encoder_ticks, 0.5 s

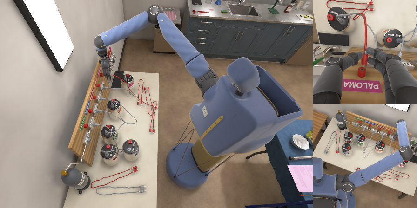R joints -40 123 14 84 -63 29 34, 699 -756 406, -4 1 -100, 29 96 0, 9, tips 0 -17 176, 15 12 178, -15 17 178. Torso joints 817. Base. Camera 657 349 1460, -21 -53 -82, -95 29 6
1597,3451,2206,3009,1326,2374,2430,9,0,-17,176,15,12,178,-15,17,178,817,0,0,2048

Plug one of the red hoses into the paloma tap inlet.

1584,3457,2207,2990,1331,2384,2422,0,0,7,164,15,-7,169,-15,-3,169,817,0,0,2048
